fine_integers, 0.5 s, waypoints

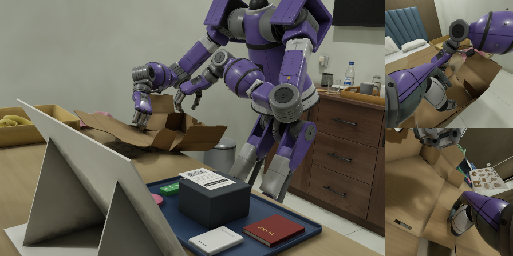R 506 -115 35, 30 -7 -95, 21 98 0, 0, tips 21 58 92, 19 50 109, 6 45 63, -10 43 56. L 330 -65 120, -11 -35 -93, -96 29 0, 35, tips 15 -22 124, 21 -72 125, 4 -72 126, -12 -73 122. Base. Camera 1156 1148 417, -56 -79 -25, -82 57 4
50554,-11517,3473,3039,28095,-501,0,2122,5801,9185,1929,4975,10920,650,4481,6277,-1026,4302,5614,33028,-6510,11965,16781,-22646,3170,3514,1481,-2194,12435,2084,-7194,12502,384,-7221,12576,-1228,-7268,12153,0,0,0

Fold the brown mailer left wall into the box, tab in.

50542,-11524,3466,3042,28092,-507,0,2064,6032,9709,2444,2924,8943,648,4478,6284,-1022,4219,5682,30474,-9562,5587,18161,-21693,3440,2126,1505,-2803,12431,2081,-6455,12536,387,-6478,12578,-1227,-6310,12154,16,0,1
